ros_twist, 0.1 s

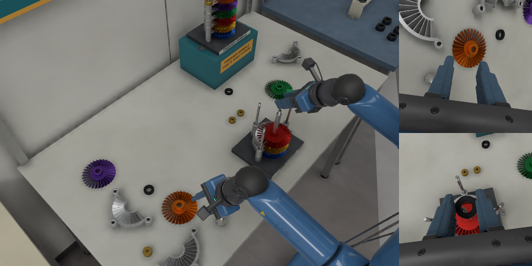R 491 -119 242, 71 -4 -70, -5 -100 0, 32. L 471 269 149, 49 19 -85, 86 -30 42, 35. Base. Camera 177 583 1004, 43 -45 -78, -73 -68 -1

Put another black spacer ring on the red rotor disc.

right_twist: {linear: {x: -0.002, y: 0.017, z: -0.004}, angular: {x: -0.03, y: 0.02, z: 0.12}}
right_gripper: {position: 0.000}
left_twist: {linear: {x: -0.062, y: 0.088, z: -0.049}, angular: {x: -0.93, y: 0.13, z: 1.69}}
left_gripper: {position: 0.035}
cmd_vel: {linear: {x: 0.000, y: 0.000}, angular: {z: 0.00}}
